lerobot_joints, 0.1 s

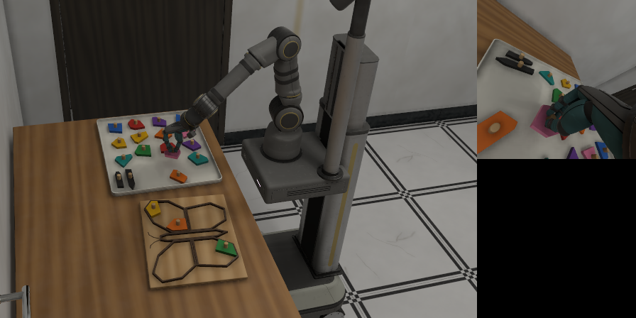R joints 8 2 18 127 -51 37 88, 449 0 872, 0 0 -100, 77 -63 0, 4, tips 13 29 104, 20 45 106, 5 48 105. Torso joints 446. Base. Camera 794 1642 2053, -27 -76 -59, -96 29 6
{"j1.pos": 7.6, "j2.pos": 1.6, "j3.pos": 18.5, "j4.pos": 127.3, "j5.pos": -51.3, "j6.pos": 37.1, "j7.pos": 88.4, "grip.pos": 6, "thumb_x.pos": 12.8, "thumb_y.pos": 29.3, "thumb_z.pos": 104.4, "index_x.pos": 20.4, "index_y.pos": 45.1, "index_z.pos": 105.9, "middle_x.pos": 5.1, "middle_y.pos": 47.6, "middle_z.pos": 105.3, "t1.pos": 446.1, "forward.pos": 0.0, "left.pos": 0.0, "turn_left.pos": 0.0}

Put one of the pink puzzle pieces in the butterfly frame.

{"j1.pos": 5.9, "j2.pos": 2.1, "j3.pos": 20.4, "j4.pos": 124.9, "j5.pos": -47.3, "j6.pos": 32.2, "j7.pos": 75.5, "grip.pos": 0, "thumb_x.pos": 13.5, "thumb_y.pos": 36.5, "thumb_z.pos": 102.0, "index_x.pos": 19.6, "index_y.pos": 41.7, "index_z.pos": 103.8, "middle_x.pos": 5.0, "middle_y.pos": 44.1, "middle_z.pos": 103.6, "t1.pos": 446.1, "forward.pos": 0.1, "left.pos": -0.1, "turn_left.pos": 0.0}
